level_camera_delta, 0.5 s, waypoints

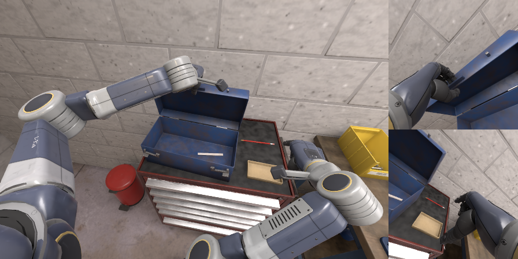R 293 436 293, 7 93 35, 22 -36 91, 71, tips 15 -12 123, 15 104 124, 6 44 74, -10 40 66, -21 39 59. L 4 329 536, -3 91 40, -25 38 -89, 21, tips 16 -33 125, 21 -68 126, 4 -69 125, -13 -71 122, -28 -60 109. Camera 664, 0 71 70, 100 0 0

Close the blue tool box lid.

R500500500500500500499t501500500i500501500m500500500r500500500l500500500 L477534421528497496491t499492500i500502499m500500500l500505500
